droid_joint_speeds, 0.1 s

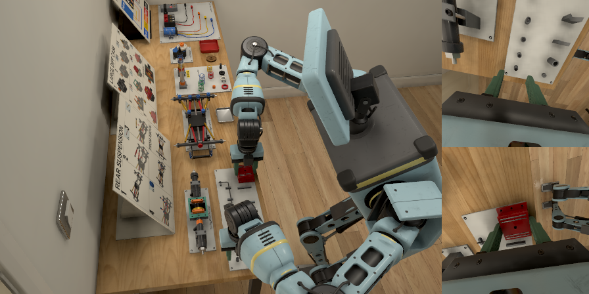R joints 136 42 -115 128 -90 71 -7, 399 -163 23, 0 1 -100, -100 -2 0, 55. L joints 123 43 -94 112 -90 87 -21, 477 182 50, 0 0 -100, -100 -1 0, 46. Torso joints 345. Base. Camera 603 755 1147, -8 -68 -73, -99 12 0

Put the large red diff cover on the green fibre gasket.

[0.19, 0.00, 0.21, -0.04, 0.34, 0.19, -0.10, 0.59, 0.00, 0.00, 0.00, 0.00, 0.00, 0.00, 0.00, 0.58, 0.000, 0.000, 0.000, 0.00]
